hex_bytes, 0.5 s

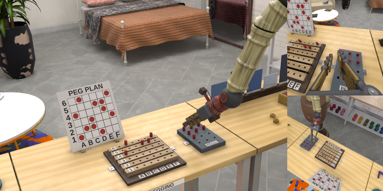R 154 747 1338, -50 66 55, 75 1 67, 18. Camera 851, -2 41 91, 100 5 0

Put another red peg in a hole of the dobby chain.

6C28B38157E37FA817DD1
